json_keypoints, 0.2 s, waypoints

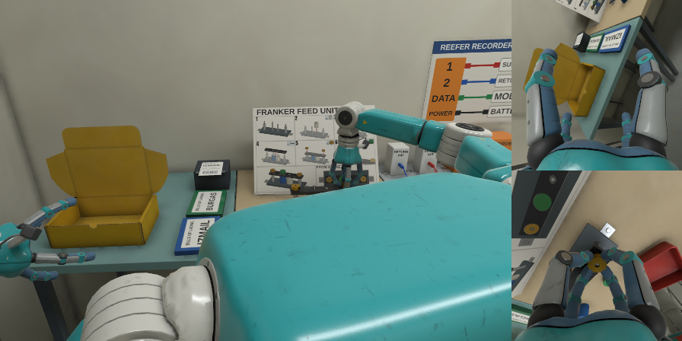R 576 -299 77, 0 0 -100, -91 41 0, 20, tips 0 -16 123, 17 0 123, 0 17 122, -16 0 123. L 373 426 182, 69 -62 -37, -71 -68 -19, 126, tips 0 73 123, 73 0 123, 0 -73 123, -73 0 123. Base. Camera -232 238 532, 88 -27 -40, -31 -95 -3
{"right": {"points": [575.8, -298.2, 196.9, 594.1, -307.0, 76.9, 557.7, -290.4, 76.8], "thumb": [0.0, -16.2, 122.8], "index": [17.2, 0.0, 123.1], "middle": [0.0, 17.1, 122.5], "ring": [-15.8, 0.0, 122.7]}, "left": {"points": [290.0, 500.5, 226.9, 321.0, 376.5, 168.6, 424.7, 475.6, 196.0], "thumb": [0.0, 72.7, 123.1], "index": [72.8, 0.0, 123.1], "middle": [0.0, -72.8, 123.1], "ring": [-72.8, 0.0, 123.1]}, "base": [0.0, 0.0, 0.000]}

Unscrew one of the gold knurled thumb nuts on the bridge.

{"right": {"points": [576.8, -299.1, 198.4, 589.4, -298.8, 78.5, 564.7, -300.3, 78.4], "thumb": [0.0, -2.2, 115.7], "index": [-3.8, 0.0, 111.1], "middle": [0.0, -1.9, 112.5], "ring": [5.2, 0.0, 110.7]}, "left": {"points": [289.8, 500.3, 227.0, 320.8, 376.3, 168.6, 424.5, 475.4, 196.1]}, "base": [-0.1, 0.0, 0.000]}
